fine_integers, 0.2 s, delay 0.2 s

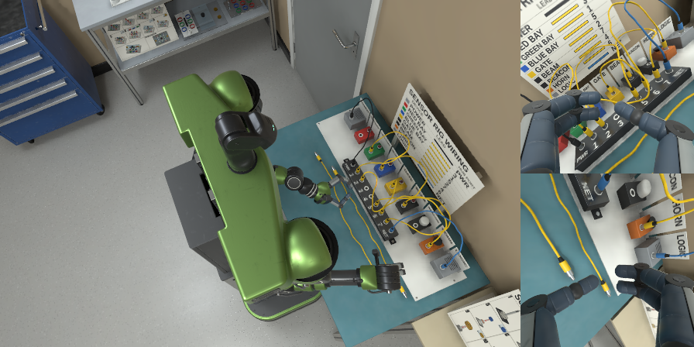R 386 -297 958, 59 4 -81, 78 -29 56, 20, tips 0 -19 129, 12 18 130, -12 18 130. L 394 25 991, 95 -29 -10, -29 -71 -64, 17, tips 0 18 129, 12 -17 130, -12 -16 130. Base. Camera 8 -379 2434, 6 40 -92, 92 -38 -11
38551,-29678,95844,21604,16202,7430,2032,0,-1919,12906,1152,1801,13028,-1151,1845,13012,39414,2545,99107,-18911,10320,-19031,1668,0,1752,12923,1151,-1654,13011,-1152,-1599,13032,0,0,0

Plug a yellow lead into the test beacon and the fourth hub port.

35548,-27615,89483,20069,19389,3139,2062,0,-1864,12845,1151,1819,13031,-1152,1809,13019,40932,12990,98424,-18466,13649,-13556,1688,0,1718,12923,1151,-1663,13004,-1152,-1608,13025,2,-4,0
